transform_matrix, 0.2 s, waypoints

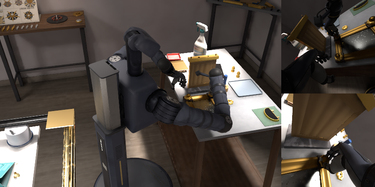R 602 -22 802, 0 0 -100, 85 53 0, 16, tips 16 31 124, 21 64 125, 4 61 125, -12 58 122, -28 60 109. L 407 80 854, 0 0 -100, -100 1 0, 58, tips 15 -10 124, 21 -84 126, 4 -83 125, -12 -84 122, -28 -86 109. Base. Camera -561 -975 1887, 44 67 -60, 83 -56 -2
right matrix: -0.533 0.846 0.000 0.602 0.846 0.533 -0.004 -0.022 -0.003 -0.002 -1.000 0.802; gripper: 0.016; thumb: 0.016 0.031 0.124; index: 0.021 0.064 0.125; middle: 0.004 0.061 0.125; ring: -0.012 0.058 0.122; little: -0.028 0.060 0.109
left matrix: -0.006 -1.000 0.000 0.407 -1.000 0.006 0.000 0.080 0.000 0.000 -1.000 0.854; gripper: 0.058; thumb: 0.015 -0.010 0.124; index: 0.021 -0.084 0.126; middle: 0.004 -0.083 0.125; ring: -0.012 -0.084 0.122; little: -0.028 -0.086 0.109
base: 0.000 0.000 0.000

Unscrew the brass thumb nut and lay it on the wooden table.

right matrix: -0.816 0.578 0.001 0.602 0.578 0.816 -0.003 -0.021 -0.003 -0.002 -1.000 0.802; gripper: 0.001; thumb: 0.017 0.047 0.119; index: 0.021 0.052 0.122; middle: 0.004 0.056 0.124; little: -0.028 0.059 0.109
